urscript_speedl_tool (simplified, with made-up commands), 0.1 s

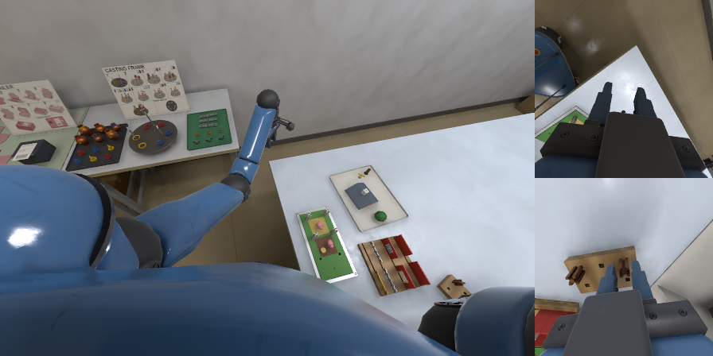R 795 791 -51, 0 100 0, 52 0 -85, 25. L 13 599 568, 5 99 11, 53 -12 84, 36. Base. Camera 850, 0 85 53, 100 0 0

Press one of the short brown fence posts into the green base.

right: speedl(in_tool([0.002, 0.001, 0.039, 0.00, 0.00, 0.00]), a=5)
right: rq_move(186)
left: speedl(in_tool([0.000, 0.000, 0.000, 0.00, 0.00, 0.00]), a=5)
left: rq_move(156)
set_base([0.000, 0.000, 0.00])
